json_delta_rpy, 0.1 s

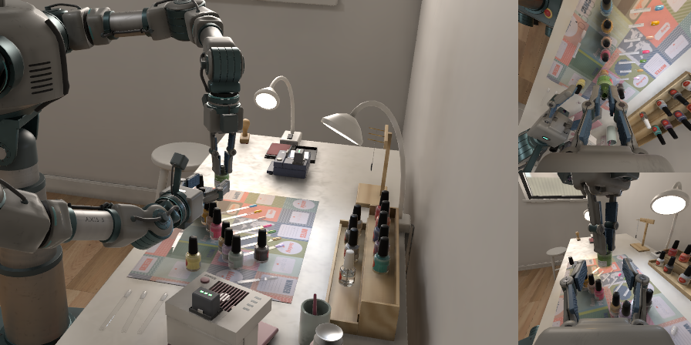R 472 -133 174, 38 92 -1, 92 -38 1, 60. L 493 -84 194, -1 -1 -100, 91 41 -1, 13. Base. Camera 601 -1226 684, -2 92 -40, 100 4 4

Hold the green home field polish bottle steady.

{"right": {"position": {"x": 5.4, "y": 11.9, "z": 0.6}}, "left": {"position": {"x": 0.6, "y": 2.5, "z": 5.4}, "grip": 0.00}}
